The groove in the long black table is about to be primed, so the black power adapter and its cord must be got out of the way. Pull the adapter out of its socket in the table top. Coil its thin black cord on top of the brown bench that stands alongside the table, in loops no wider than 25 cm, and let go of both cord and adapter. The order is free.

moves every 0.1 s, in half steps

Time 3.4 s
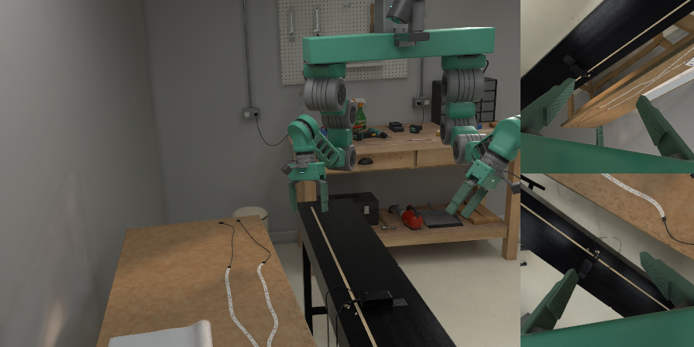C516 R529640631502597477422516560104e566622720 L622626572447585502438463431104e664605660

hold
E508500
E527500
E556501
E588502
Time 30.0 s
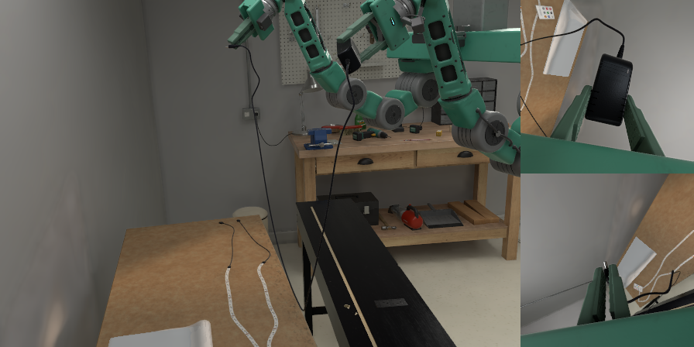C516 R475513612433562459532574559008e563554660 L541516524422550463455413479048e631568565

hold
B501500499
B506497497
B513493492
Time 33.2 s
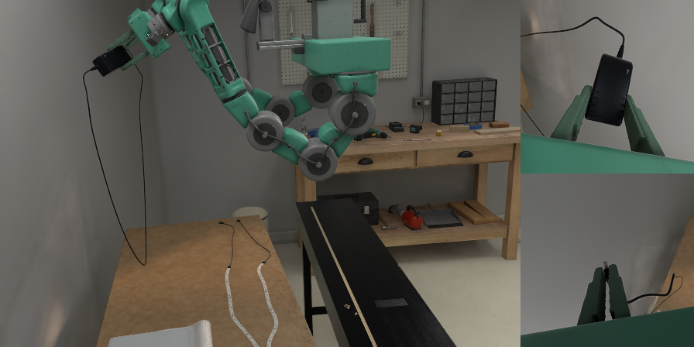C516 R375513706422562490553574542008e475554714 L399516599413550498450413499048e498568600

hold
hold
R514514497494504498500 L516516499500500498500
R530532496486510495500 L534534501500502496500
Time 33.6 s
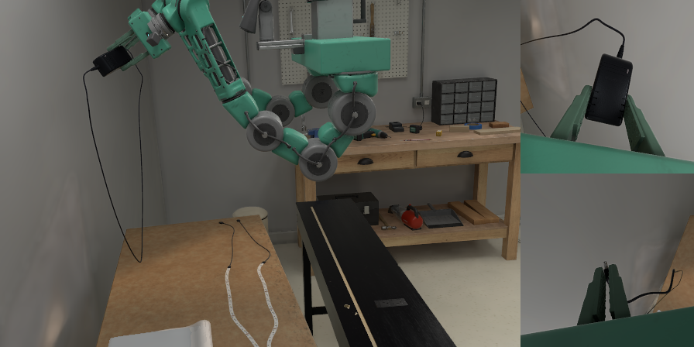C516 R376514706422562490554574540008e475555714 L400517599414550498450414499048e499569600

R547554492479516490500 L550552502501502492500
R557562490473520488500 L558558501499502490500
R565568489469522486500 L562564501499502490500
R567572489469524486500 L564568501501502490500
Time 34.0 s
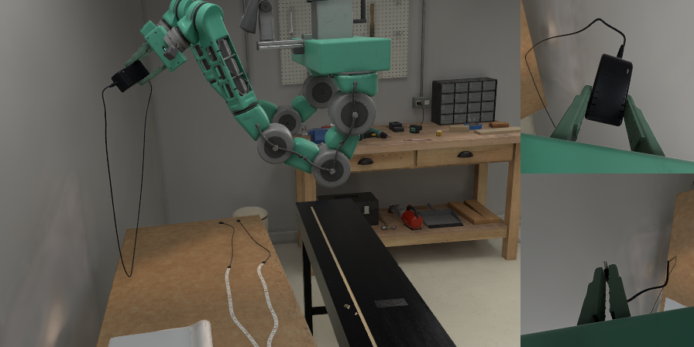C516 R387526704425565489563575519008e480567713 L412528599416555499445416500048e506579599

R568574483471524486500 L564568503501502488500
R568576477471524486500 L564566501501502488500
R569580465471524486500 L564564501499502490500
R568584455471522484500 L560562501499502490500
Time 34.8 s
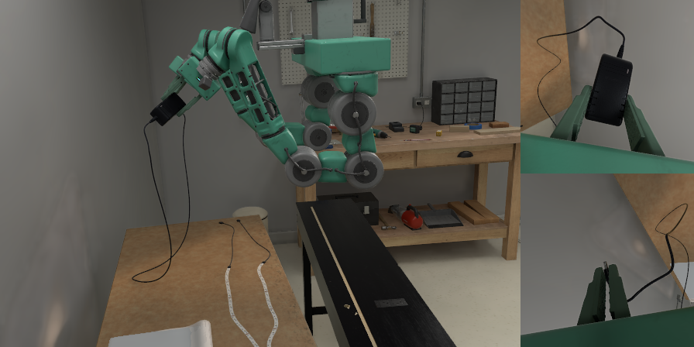C516 R414558687434573483574559467008e503593708 L433550600423564502436423502048e523595599

R537572411475518484500
R526566404477518484500
R518562397477518484500
R514560399477516486500
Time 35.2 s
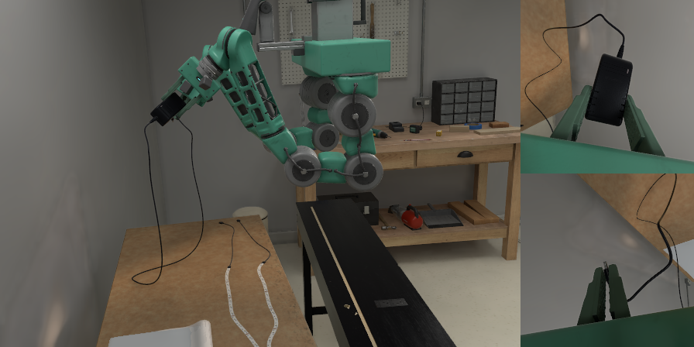C516 R420571671439576480574546450008e510600702 L433550600423564502436423501048e522595599

R508560396479516486500
R502562398479518486500
R492564401479520484500e505506484 Le490504499
R483566406479522484500
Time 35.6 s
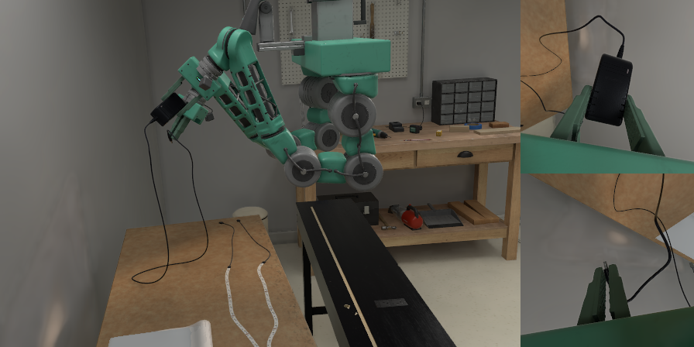C516 R421585647445579475569527433008e513603696 L433550600423564502436423501048e522595599

R475568410481522484500
R471572409481524486500
R468570417479526486500
R466574425479530484500
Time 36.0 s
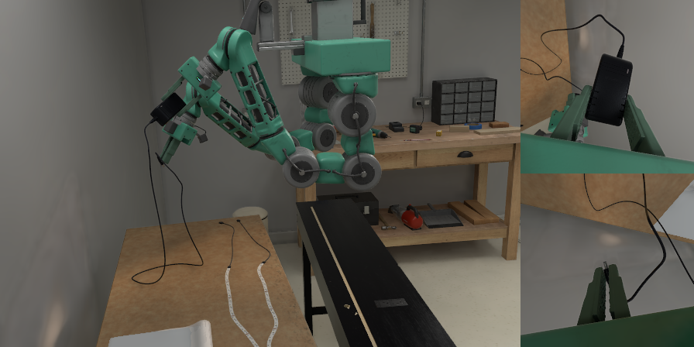C516 R415600629449582474558510419008e510602690 L433550600423564502436423501048e521595599

R463574435481532484500
R462572445481532486500
R462570453483532487500
R461570463483534487500
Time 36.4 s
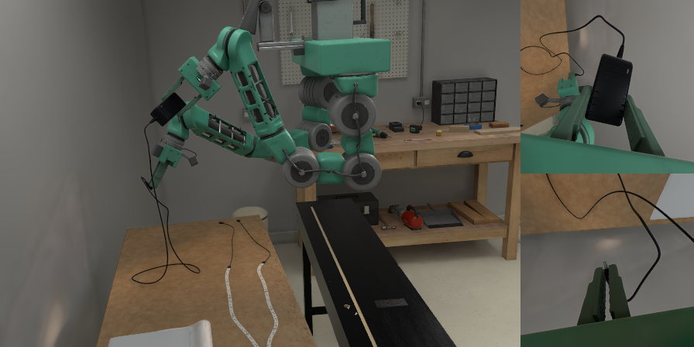C516 R409613617452584474541495409008e506601685 L433550600423564502436423501048e521595599

R460570473483536489500
R463570485483536489500
R464568499483534489500
R463566509483534489500
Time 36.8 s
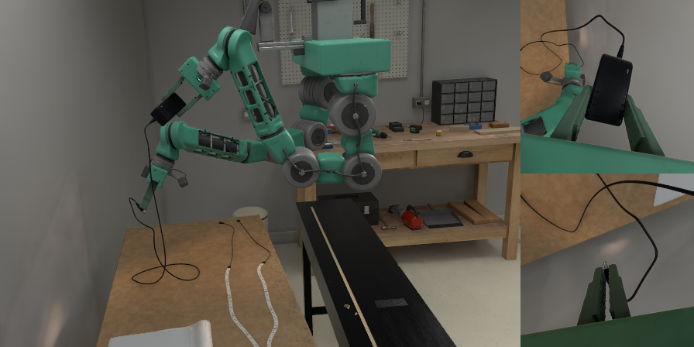C516 R401628612454585476516482403008e503600682 L433550600423564502436423501048e521595599

R465566515483536489500
R471564518485534491500
R476564522485536491500
R484560529485536491500
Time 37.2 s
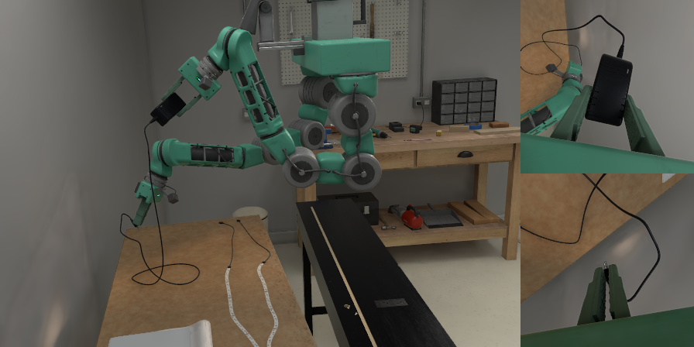C516 R394644616455586478486469406008e500601683 L433550600423564502436423501048e521595599

R493556536485536491500
R501556540485534491500
R505554542485536493500
R507552543485536493500
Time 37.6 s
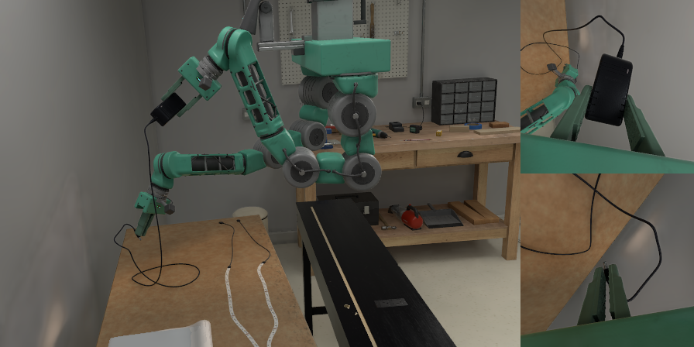C516 R393654623455587480464461415008e502606687 L433550600423564502436423501048e521595599

R513552541485536493500
R517548541485536491500
R523548540485536491500
R527546534485536493500
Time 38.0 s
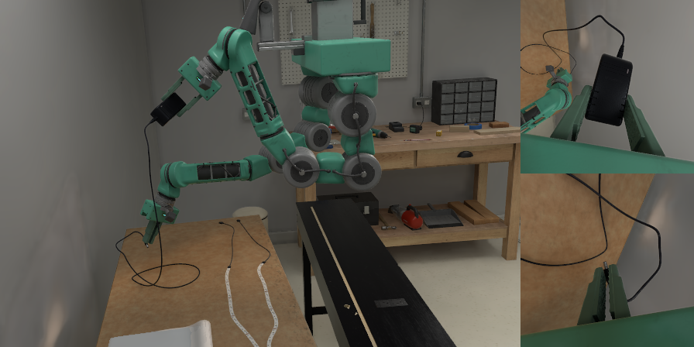C516 R397665632455588482439455435008e507612692 L433550600423564502436423501048e521595599

R536544531485536493500
R538540529485536493500
R540540527485536493500
R540538521483536493500
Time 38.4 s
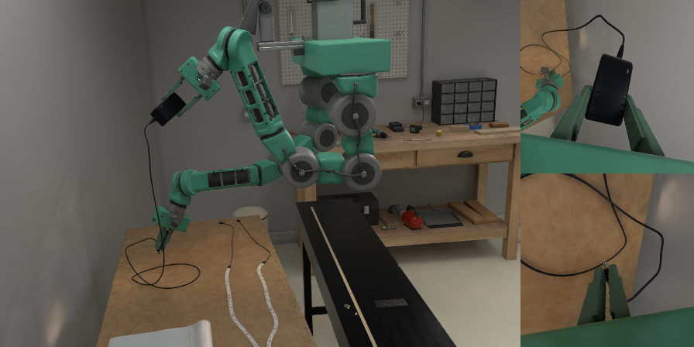C516 R405674638455588484422453459008e514617697 L433550600423564502436423501048e521595599

R543536513483534493500
R546532508483534493500
R548530500483534493500
R549526494481534490500
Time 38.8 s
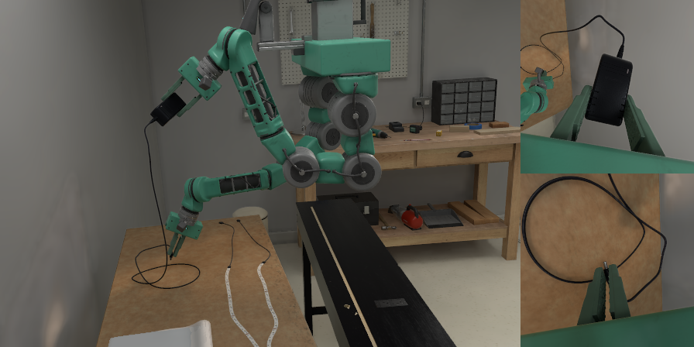C516 R414681640456588484413453486008e522621701 L433550600423564502436423501048e521595599

R549526488481534490500
R552526480481534490500
R551526470481532490500
R547524468483530491500
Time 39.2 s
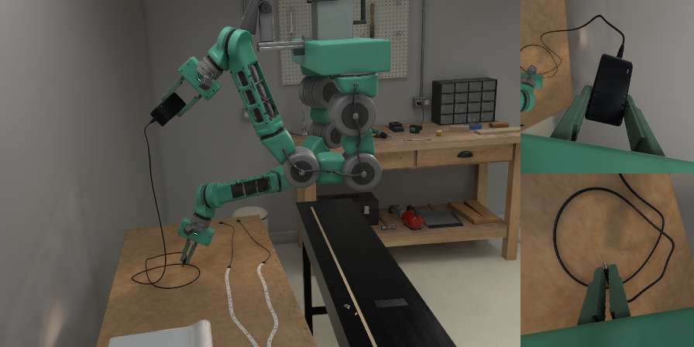C516 R425686636458589482410460514008e528623703 L433550600423564502436423501048e521595599

R534518471487524491500
R526514478490516493500
R513508489494508496500
R506504496
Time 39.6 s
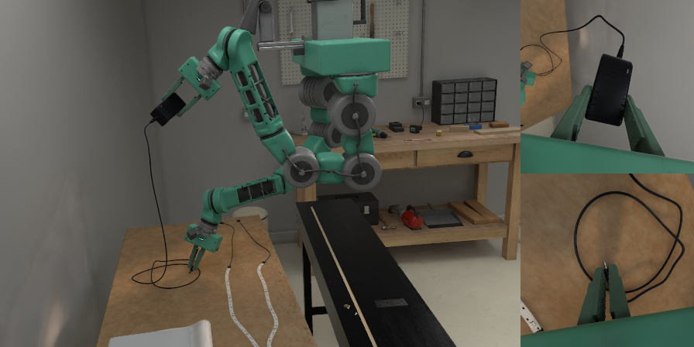C516 R430689632459589481410465528008e530624702 L433550600423564502436423501048e521595599

hold
hold
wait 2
R500504500
R500510500500500502514
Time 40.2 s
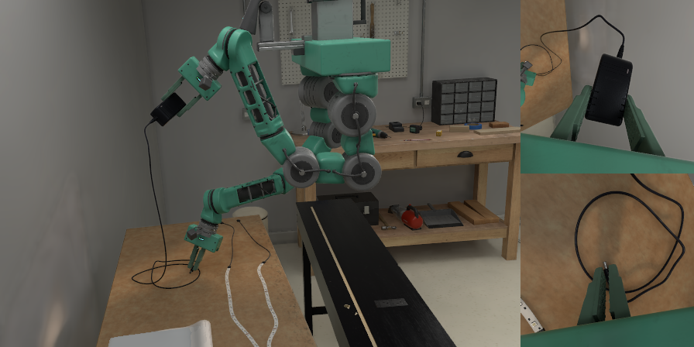C516 R430690632460589480410466528008e530624702 L433550600423564502436423501048e521595599

hold
hold
hold
hold
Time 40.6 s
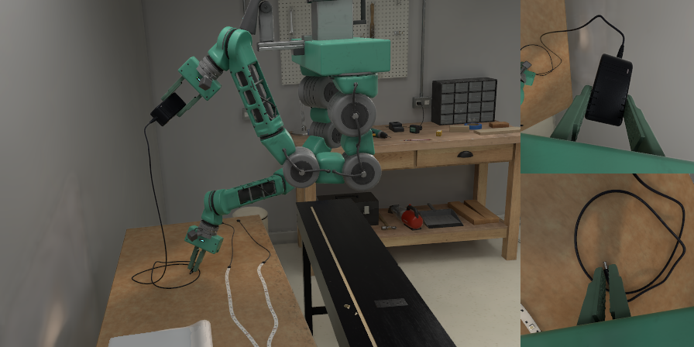C516 R430690632459589480411465528008e530624703 L433550600423564502436423501048e521595599

hold
hold
hold
R504504498
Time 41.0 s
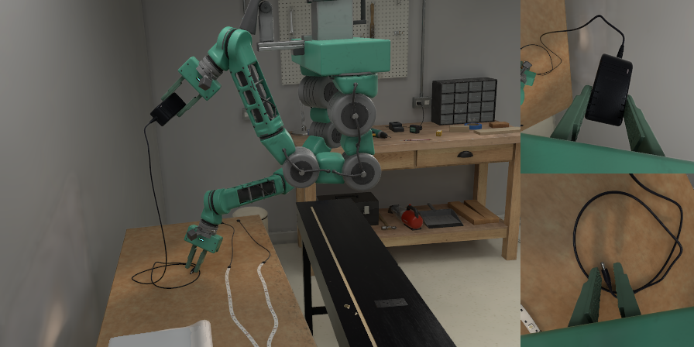C516 R430690632458589480411464528021e530624703 L433550600423564502436423501048e521595599

R504490498
R506470500
R505438508
R504418522502500500500
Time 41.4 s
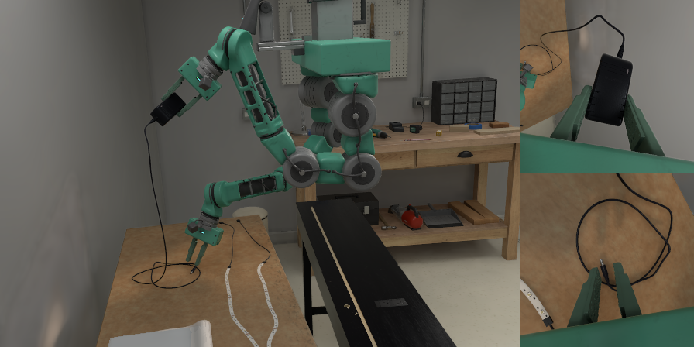C516 R431681633459589480411465528022e531623703 L433550600423564502436423501048e521595599

R502418550504498502500
R498430578506496504500
R494448600508494505500
R490458606510494505500 L502500502
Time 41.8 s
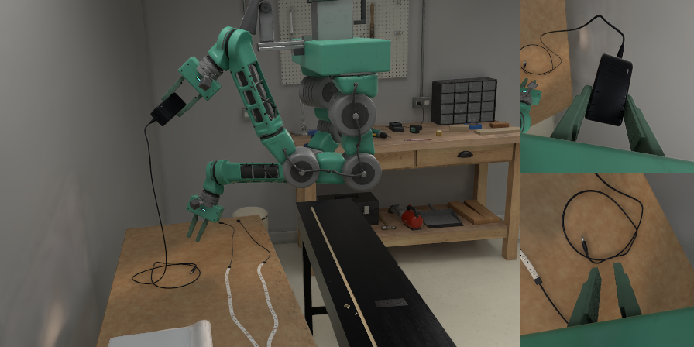C516 R431668649457588483411461524022e537622709 L433550600423564502436423501048e521595599

R487464609512494505500 L503504518506496498500
R487466609512494505500 L507508541514492497500
R487468609510494505500 L511514565524486496500
R487468611510496505500 L514518581531484494500
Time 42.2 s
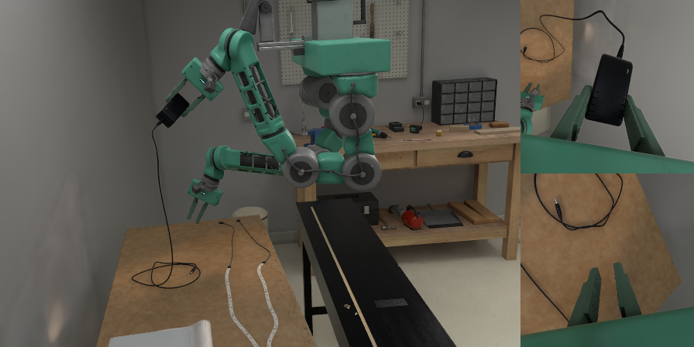C516 R428661672454588487412456517022e543621715 L435552609425566504435426487048e522596602

R489468612512496505500 L515520589535482493500
R489468610512494505500e512496505 L515520591535482493500e497514534
R489466612512494505500e512498505 L513522591535480491500
R489468610512496503500e506500502 L509522587533480491500e498506520
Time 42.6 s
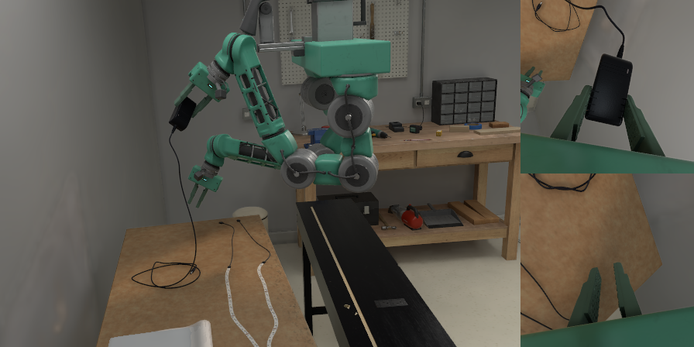C516 R426655692452587491412453511022e547621717 L437556626427568510434434464048e522599609

R488468605512496503500 L502522576533478489500
R488472597510496503500 L493526566531478488500
R492478578508496503500 L480530551531476488500
R496484554506498502500 L471532540529474488500
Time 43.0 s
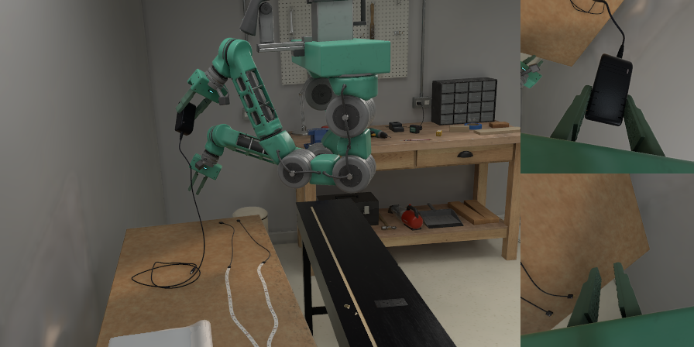C516 R424649713450587496413450504022e547620717 L435563641431571514438453437048e521600614

R498492526504498500500 L466534529527474488500
L462534525527474488500
L460534523527474488500
L458534521527472488500
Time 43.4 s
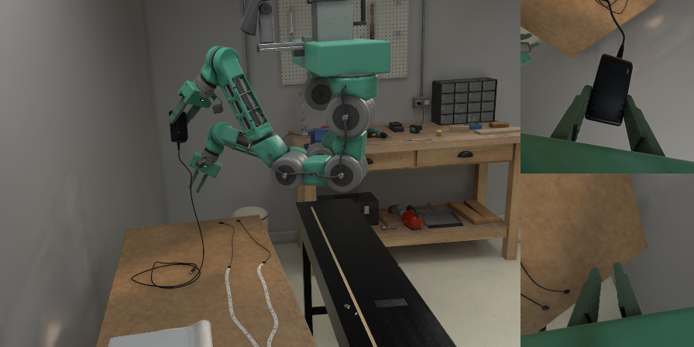C516 R424648715450587496413450503022e546620717 L427570646435574516449472419048e516602617

L458536519525472488500
L459538515525472488500
L457540509525470488500
L456542503525470490500
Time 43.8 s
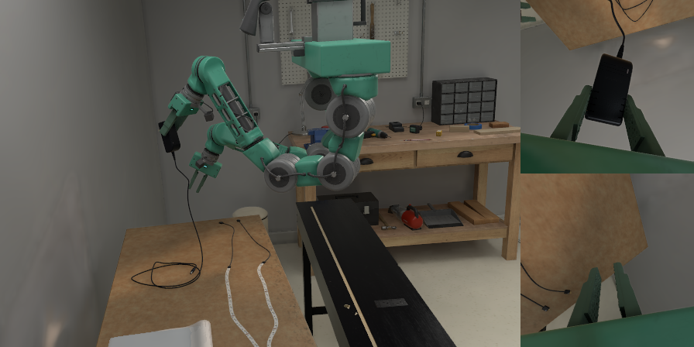C516 R424648715450587497413450503022e546620717 L418578649439577516466492406048e511604618

L454544496523470490500
L455546490523468490500
L455548488521468488500
L455548488521468488500
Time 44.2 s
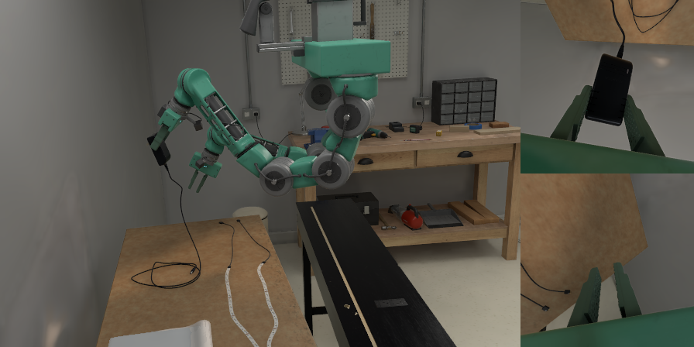C516 R424648715450587497413450503022e546620717 L409588647442580515488510401048e507607617

L453550486521468490500
L455548482521468492500
L460550477521466492500
L464550469521466492500
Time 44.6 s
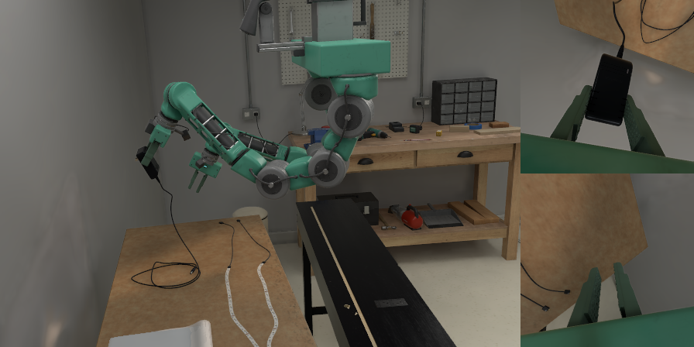C516 R424648715450587496413450503022e546620717 L400599643444582514512525404048e504608615

L467554461521466492500
L470554453519466491500
L472556450519464491500
L474556450519466493500
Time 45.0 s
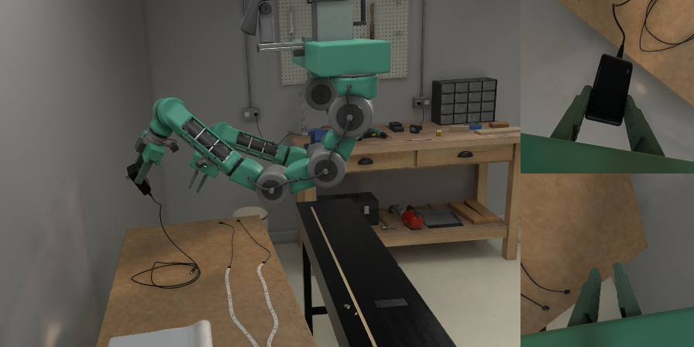C516 R424648715450587496413450503022e546620717 L393610634446583512537536414048e503611611

L476556448519466493500
L478556448519464493500
L484554447519464493500
L492556447519466493500
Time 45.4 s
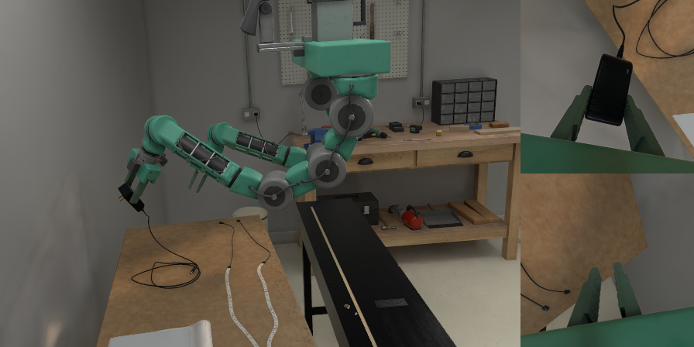C516 R424648715450587496413450503022e546620717 L389622623448585510559544432048e504614607

L502556444519466493500
L510556445521466494500
L518556443521466494500
L521556441521466492500
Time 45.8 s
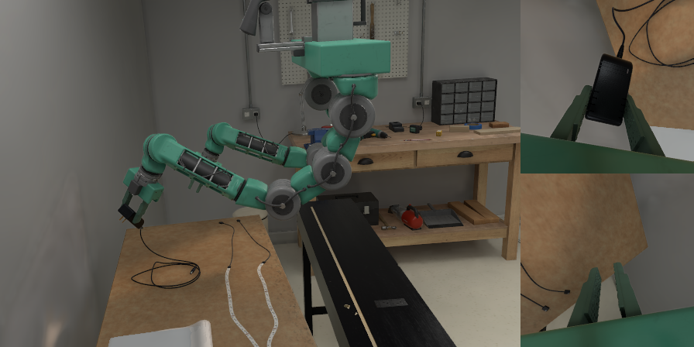C516 R424648715450587496413450503022e546620717 L392634611449586510575549456048e508619602

L523556442521466492500
L522554444519466491500
L528556446519466493500
L530552452519466493500
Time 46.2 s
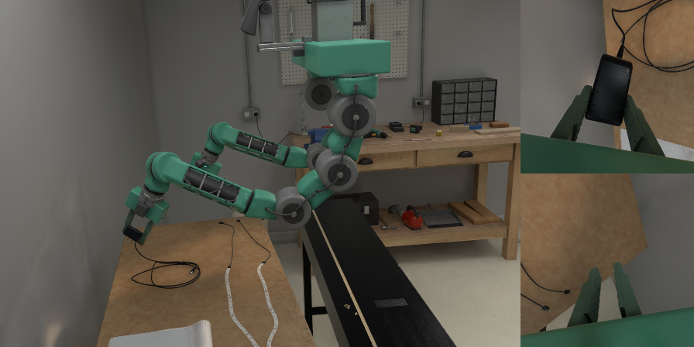C516 R424648715450587496413450503022e546620717 L397645600452587510585549483048e514625598

L537550459521466492500
L543548467521466492500
L550548474521466492500
L554546478519468491500
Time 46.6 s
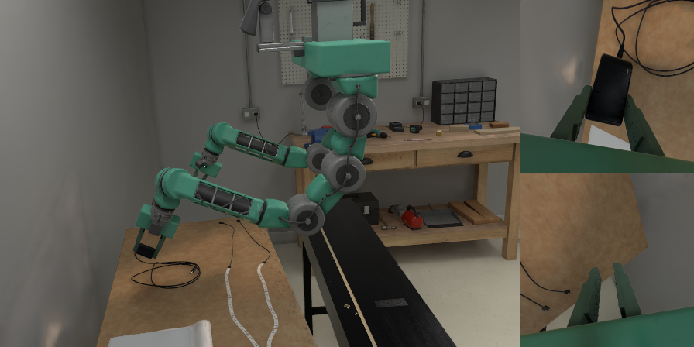C516 R424648715450587496413450503022e546620717 L405654594454588511589545508048e523630596

L556544480521468492500
L556542482521466492500
L557544484519466491500
L557544486519466489500
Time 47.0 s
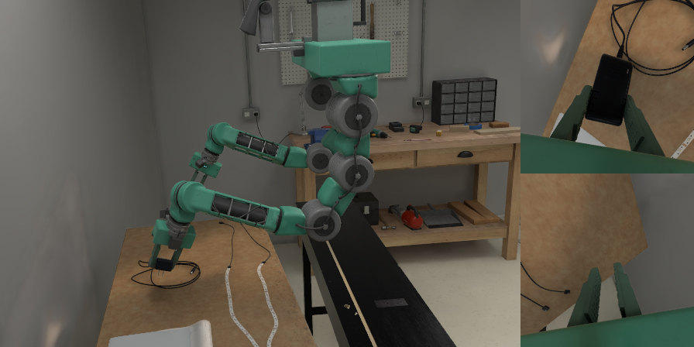C516 R424648715450587496413450503022e546620717 L418665590457589513585536538048e534634596

L552542496519466489500
L550540506519466489500
L546540522519466487500
L544536532519468487500
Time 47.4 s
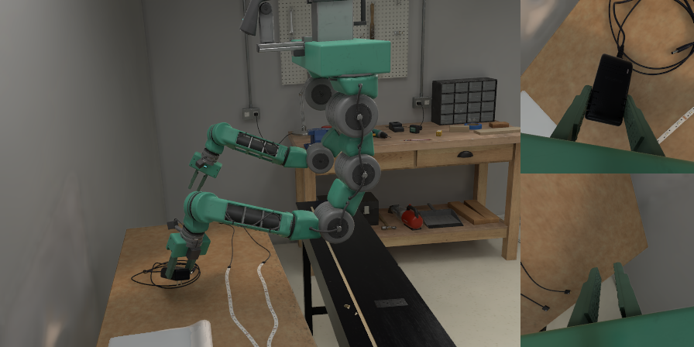C516 R424648715450587496413450503022e546620717 L427672591460590515577524560048e543637597

L541534541519468487500
L538534547517468487500
L538532549517468485500
L536530547515468487500
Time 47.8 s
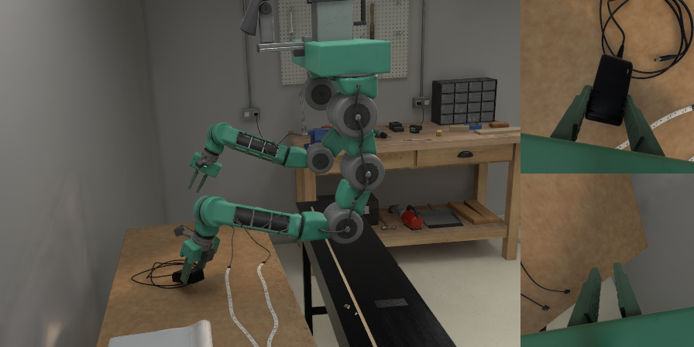C516 R424648715450587497413450503022e546620717 L436680601466592518560507580048e550638599

L527522536513476489500
L520516526509484493500
L509508511504492496500
hold
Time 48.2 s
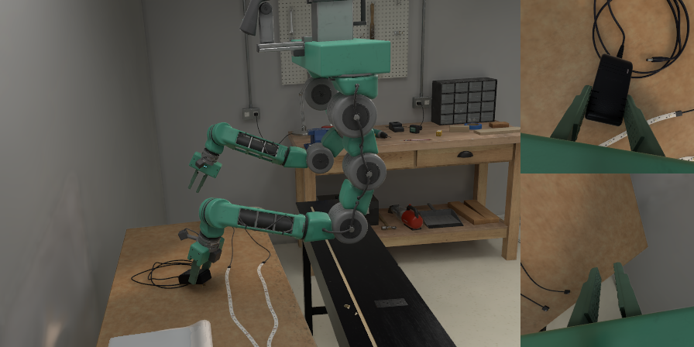C516 R424648715450587496413450503022e546620717 L440683606468593519551500586048e554638599

L500500500
hold
hold
L500504500
L500508500
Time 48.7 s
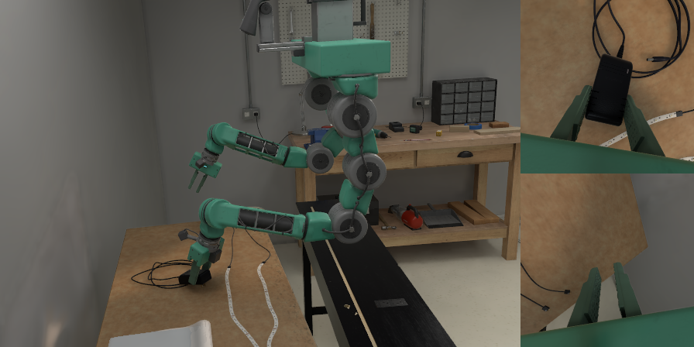C516 R424648715450587496413450503022e546620717 L440684606468593519551500586048e554639599

L500510500500498500500
L500508500
L500508500
L500508500
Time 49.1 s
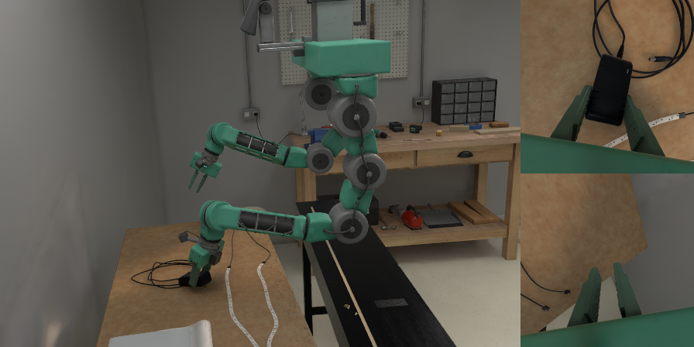C516 R424648715450587496413450503022e546620717 L440685606467593519550500586048e554639599

L500500500
L500498500
hold
hold
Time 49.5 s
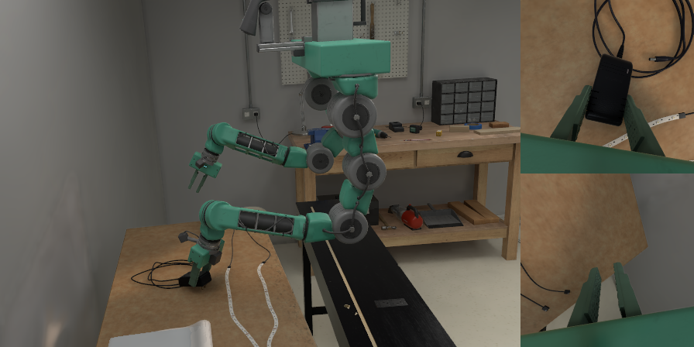C516 R424648715450587496413450503022e546620717 L440685606468593519550500586048e554639599

hold
hold
L500500500500500500520
hold
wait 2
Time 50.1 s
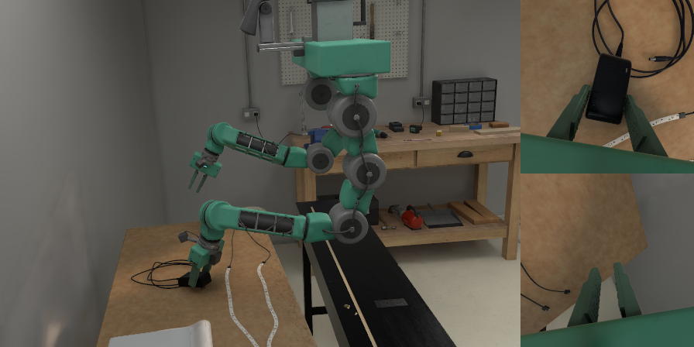C516 R424648715450587496413450503022e546620717 L440685606468593519550500586057e554639599

hold
hold
L502498500
L506482496
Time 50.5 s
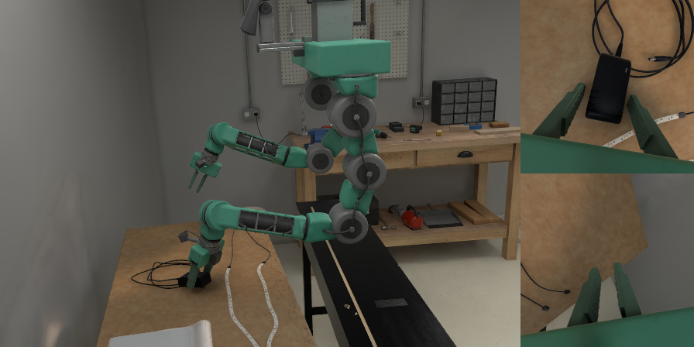C516 R424648715450587496413450503022e546620717 L440684606468593519550500586068e554639599

L513462493
L521436484500500502500
L528418474500500504500
L537408459499500508500
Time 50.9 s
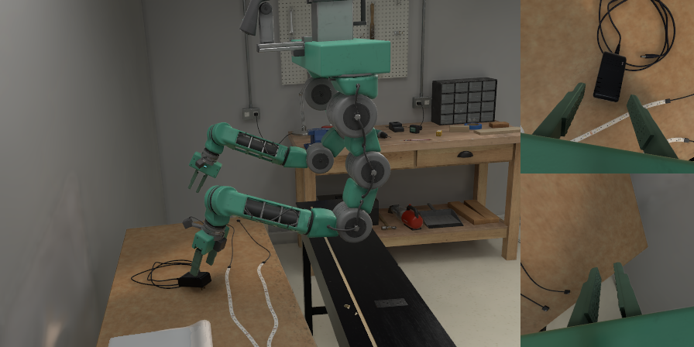C516 R424648715450587496413450503022e546620717 L445670602465592519550501586068e557638599

L542410449499498512500
L545418441499498516500
L543430441497498516500
L534444449497498514500
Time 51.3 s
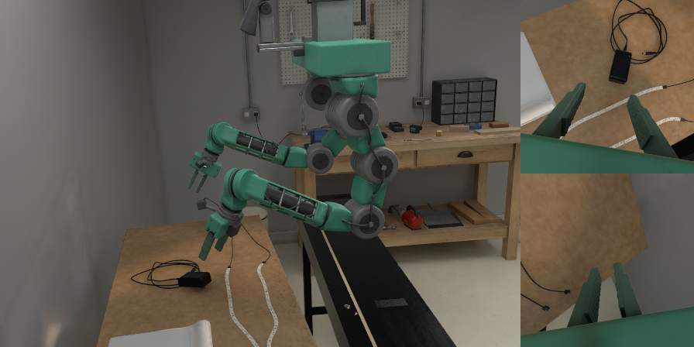C516 R424648715450587496413450503022e546620717 L454654590455588517549508587068e565637601

L523462466497498510500
L511480483
hold
hold
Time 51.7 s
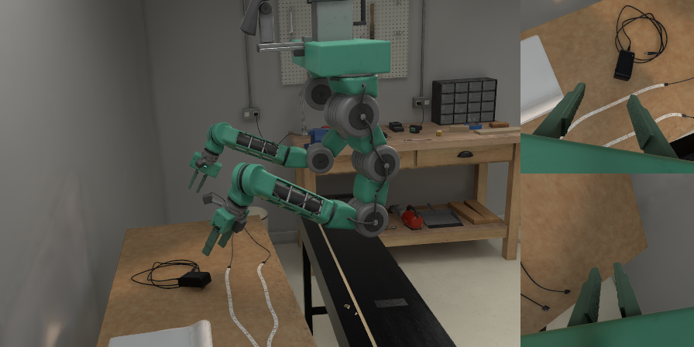C516 R424648715450587496413450503022e546620717 L456650587452586516548510587068e568636603

hold
hold
hold
hold
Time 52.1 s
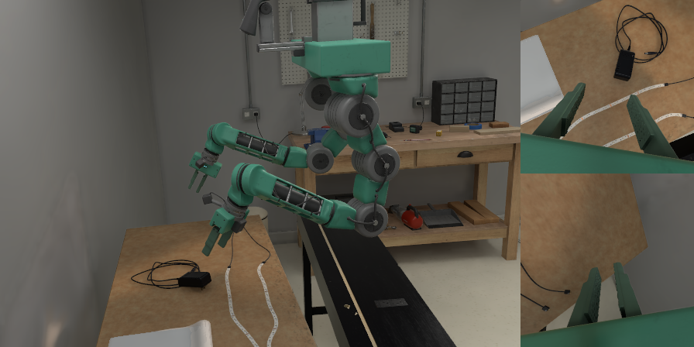C516 R424648715450587496413450503022e546620717 L456650587453587516548510587068e568636603

hold
hold
hold
hold
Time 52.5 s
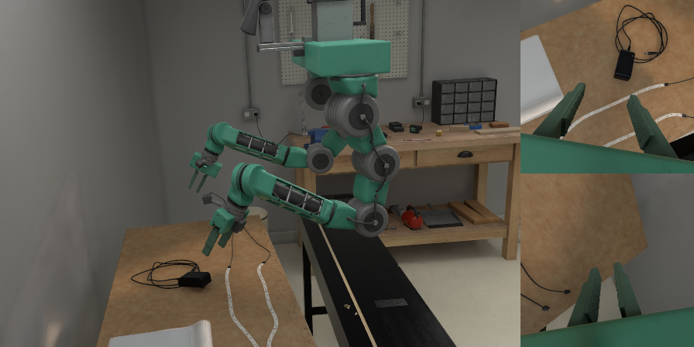C516 R424648715450587496413450503022e546620717 L456650587453587516548510587068e568636603

done
